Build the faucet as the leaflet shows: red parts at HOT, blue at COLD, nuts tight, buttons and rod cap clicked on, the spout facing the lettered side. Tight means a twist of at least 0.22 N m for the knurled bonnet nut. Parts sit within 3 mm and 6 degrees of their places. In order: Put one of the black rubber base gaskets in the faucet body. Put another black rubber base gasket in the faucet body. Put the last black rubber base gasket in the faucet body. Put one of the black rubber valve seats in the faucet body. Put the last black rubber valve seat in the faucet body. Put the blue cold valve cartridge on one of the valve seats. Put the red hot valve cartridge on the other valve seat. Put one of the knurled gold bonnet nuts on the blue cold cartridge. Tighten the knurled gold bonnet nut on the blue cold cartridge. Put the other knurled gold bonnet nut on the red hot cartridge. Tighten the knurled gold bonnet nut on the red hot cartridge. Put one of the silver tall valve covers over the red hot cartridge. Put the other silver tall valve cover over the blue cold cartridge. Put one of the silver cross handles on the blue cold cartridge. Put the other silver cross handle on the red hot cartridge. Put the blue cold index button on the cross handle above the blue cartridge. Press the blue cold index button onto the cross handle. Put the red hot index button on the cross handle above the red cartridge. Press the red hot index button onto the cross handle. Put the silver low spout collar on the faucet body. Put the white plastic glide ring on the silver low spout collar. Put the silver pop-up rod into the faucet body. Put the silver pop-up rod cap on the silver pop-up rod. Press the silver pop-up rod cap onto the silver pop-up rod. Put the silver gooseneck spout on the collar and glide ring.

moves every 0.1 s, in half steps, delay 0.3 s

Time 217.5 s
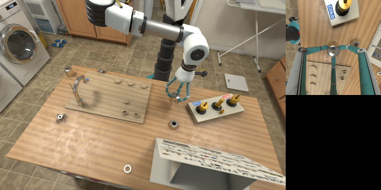C555 R554650358499600500448500415041t500472699i522514699m477513699e468560389

R648462522501484498500
R648462516501484498500
R648462510501484498500e634480468
R649464504500484500500
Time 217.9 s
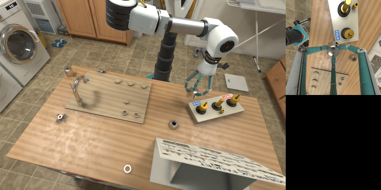C555 R578644363499600500456499410041t500472699i522514699m477513699e486557378

R651462498498486499500
R650464493498486499500
R647464490498484499500
R644464489500484500500
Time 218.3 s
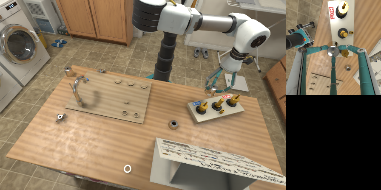C555 R601639364499600500464500407041t500472699i522514699m477513699e509554372

R637468490500486500500
R608484492498488499500
R574502496e573500515
R539510498e539506509
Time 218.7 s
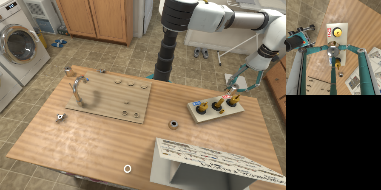C555 R625633361499600500472500404041t500472699i522514699m477513699e532553371

Re516502504
R504504501
hold
R499500504
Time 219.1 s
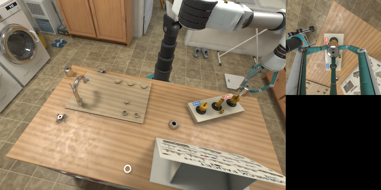C555 R637633360498600500476499403041t500472699i522514699m477513699e547552374

hold
hold
hold
hold
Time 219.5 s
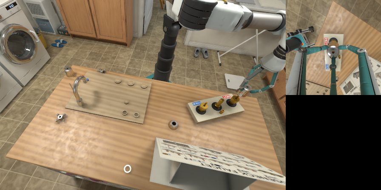C555 R637634360499600500476499403041t500472699i522514699m477513699e547553374

R501516503
R501534503
R499554502
R500560500i478489493
R499556502
R499546502
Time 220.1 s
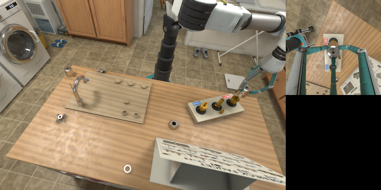C555 R637636360499600500476499403041t500472699i522514699m477513699e547554374

R501530503
hold
hold
Rm522489493
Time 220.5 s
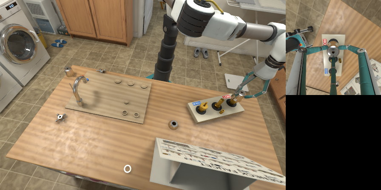C555 R637646360499600500476499403041t500472699i522514699m477513699e548559374

R499498502
hold
hold
hold
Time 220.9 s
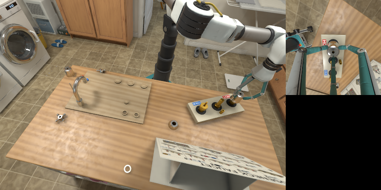C555 R637648360499600500476499403041t500472699i522514699m477514699e548561374

R501502503
R499506502
R499518502
R499528502
R499540504499500502500e509518504
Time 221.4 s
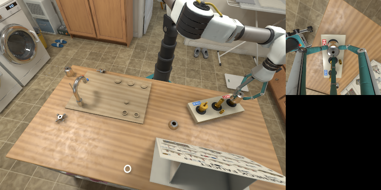C555 R637648360499600500476499403041t500473699i522514699m478514699e548561374

R499546504e511520504
R499534504
R499518502
R499504502
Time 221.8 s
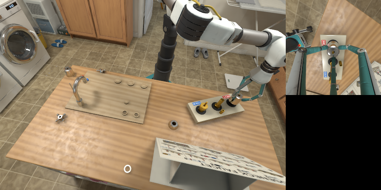C555 R637652359499600500476499403041t500472699i522514699m478514699e548563374

hold
hold
Rt500507499i488494497m511494497
R499494502t500499500i500500501m501500500
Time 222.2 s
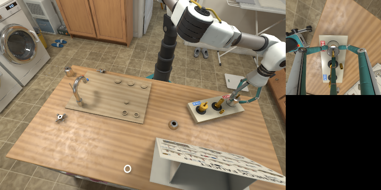C555 R637657360498600500476499403041t500472699i522514699m478514699e549564375

R499492502i501500500m499500500
R501490503t500499500i501501500m499501500
R501490503t500499500i501501499m498501500
Rt500498500i502501500m498502500
Rt500495500i505502500m495503500
Rt500496500
